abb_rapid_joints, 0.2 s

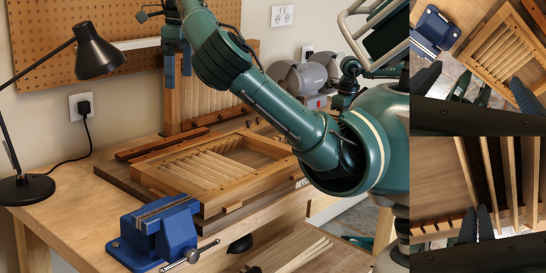R joints 126 77 -123 121 -82 89 -139, 362 -344 77, 0 0 -100, 0 -100 0, 5. L joints 152 46 -125 82 127 -109 59, 420 318 347, 0 0 -100, 50 -87 0, 110. Torso joints 353. Base. Camera -411 1038 621, 67 -65 -36, -69 -72 2
T_ROB_R: MoveAbsJ [126.4,77.4,-122.8,121.2,-82.2,88.7,-138.6], vmax, fine, tool0;
T_ROB_R: g_MoveTo 4.8;
T_ROB_L: MoveAbsJ [151.6,45.7,-124.9,81.5,127.1,-109.3,59.0], vmax, fine, tool0;
T_ROB_L: g_MoveTo 110.0;
Set_torso [353.1];
Set_base [0.0,0.0,0.0];

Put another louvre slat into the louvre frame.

T_ROB_R: MoveAbsJ [128.6,76.5,-119.9,120.3,-78.9,92.6,-138.3], vmax, fine, tool0;
T_ROB_R: g_MoveTo 0.0;
Set_base [-0.1,-0.2,0.0];
